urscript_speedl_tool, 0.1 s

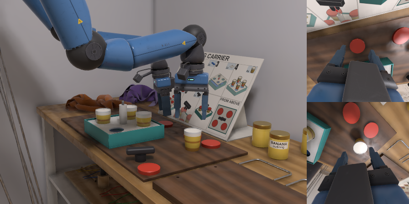R 112 274 1028, 0 100 0, 98 0 -21, 68. L 43 321 1266, 12 99 2, 16 0 -99, 73. Base. Camera 393, 0 23 97, 100 0 0

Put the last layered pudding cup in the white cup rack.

speedl(in_tool([-0.008, 0.016, 0.031, -0.03, 0.02, 0.02]), a=5) # right
rq_move(70) # right
speedl(in_tool([-0.001, 0.000, 0.003, 0.00, 0.00, 0.00]), a=5) # left
rq_move(58) # left
set_base([0.000, 0.000, 0.00])
